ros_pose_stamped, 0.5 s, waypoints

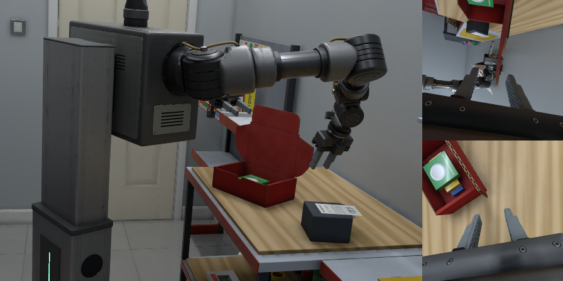R 607 -240 157, 11 42 -90, 95 -31 -3, 42. L 599 105 262, -5 -96 -28, 99 -7 7, 50. Base. Camera -795 -1184 599, 68 70 -23, 73 -68 8
right_pose: {position: {x: 0.6072, y: -0.2399, z: 0.1573}, orientation: {x: -0.791, y: -0.569, z: -0.172, w: 0.143}}
right_gripper: {position: 0.0420}
left_pose: {position: {x: 0.5992, y: 0.1047, z: 0.2625}, orientation: {x: 0.601, y: 0.529, z: -0.419, w: 0.428}}
left_gripper: {position: 0.0498}
base: {forward: 0.0000, left: 0.0000, turn_left: 0.000}

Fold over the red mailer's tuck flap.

right_pose: {position: {x: 0.6187, y: -0.1989, z: 0.2067}, orientation: {x: -0.676, y: -0.696, z: -0.171, w: 0.172}}
right_gripper: {position: 0.0264}
left_pose: {position: {x: 0.6143, y: 0.0642, z: 0.2692}, orientation: {x: 0.528, y: 0.554, z: -0.456, w: 0.454}}
left_gripper: {position: 0.0298}
base: {forward: 0.0001, left: 0.0000, turn_left: 0.000}
